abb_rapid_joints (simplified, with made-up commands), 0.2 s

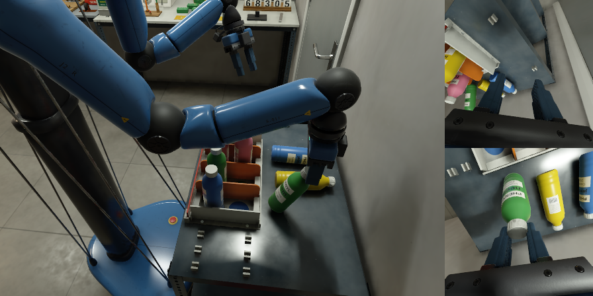R joints -10 27 81 0 -107 16, 593 -130 1031, 3 0 -100, 12 99 0, 28. L joints 32 -5 123 31 -108 -65, 418 299 1052, 35 -35 -87, 71 71 0, 46. Torso joints 829. Base. Camera 442 -555 1517, -9 71 -70, 99 12 -2
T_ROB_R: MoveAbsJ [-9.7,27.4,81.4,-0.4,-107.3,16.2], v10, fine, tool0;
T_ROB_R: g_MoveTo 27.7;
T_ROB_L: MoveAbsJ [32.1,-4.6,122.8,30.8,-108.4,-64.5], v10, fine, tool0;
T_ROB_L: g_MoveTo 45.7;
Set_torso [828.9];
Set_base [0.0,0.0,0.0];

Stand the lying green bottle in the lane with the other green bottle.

T_ROB_R: MoveAbsJ [-11.8,21.0,97.5,-3.7,-109.4,18.1], v400, fine, tool0;
T_ROB_R: g_MoveTo 17.9;
T_ROB_L: MoveAbsJ [32.2,-4.7,122.9,30.8,-108.4,-64.6], v10, fine, tool0;
Set_base [0.1,0.0,0.0];
